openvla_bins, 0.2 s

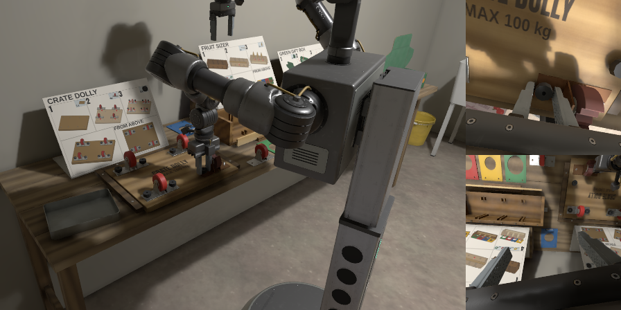R -41 -467 1445, -4 88 48, -52 40 -76, 110. L -107 52 1364, -4 88 48, 73 -30 61, 31. Base. Camera 751, 4 -87 -48

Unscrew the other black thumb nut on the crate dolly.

128 128 128 128 128 128 255 128 128 128 124 208 171 72 128 128 128
